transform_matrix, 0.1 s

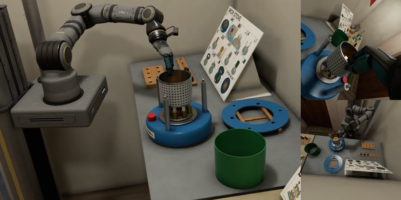R 457 6 203, 7 -18 -98, 33 -92 20, 0, tips 13 31 104, 20 40 105, 7 41 104. Base. Camera 613 -1189 734, -17 87 -46, 99 14 -10
matrix: 0.942 0.329 0.068 0.457 0.337 -0.923 -0.185 0.006 0.002 0.197 -0.980 0.203; gripper: 0.000; thumb: 0.013 0.031 0.104; index: 0.020 0.040 0.105; middle: 0.007 0.041 0.104
base: 0.000 0.000 0.000

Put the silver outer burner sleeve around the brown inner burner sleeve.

matrix: 0.942 0.329 0.070 0.458 0.336 -0.923 -0.185 0.006 0.004 0.198 -0.980 0.174; thumb: 0.017 0.051 0.096; index: 0.018 0.036 0.103; middle: 0.004 0.033 0.099
